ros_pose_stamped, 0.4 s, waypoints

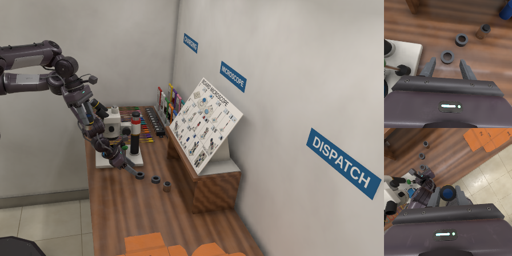R 482 -126 364, 32 -18 -93, -50 -87 -1, 36. L 677 -33 54, 71 0 -71, 0 -100 0, 60. Base. Camera 438 -1307 942, 33 83 -45, 94 -31 11
right_pose: {position: {x: 0.4821, y: -0.1256, z: 0.3641}, orientation: {x: 0.948, y: -0.254, z: 0.184, w: 0.046}}
right_gripper: {position: 0.0358}
left_pose: {position: {x: 0.6772, y: -0.0331, z: 0.0538}, orientation: {x: -0.924, y: 0.000, z: -0.382, w: 0.001}}
left_gripper: {position: 0.0598}
base: {forward: 0.0000, left: 0.0000, turn_left: 0.000}

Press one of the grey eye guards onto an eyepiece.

right_pose: {position: {x: 0.4820, y: -0.1238, z: 0.3642}, orientation: {x: 0.948, y: -0.254, z: 0.184, w: 0.046}}
right_gripper: {position: 0.0195}
left_pose: {position: {x: 0.6778, y: -0.0309, z: 0.0527}, orientation: {x: -0.924, y: 0.000, z: -0.382, w: 0.001}}
base: {forward: 0.0002, left: 0.0001, turn_left: 0.000}
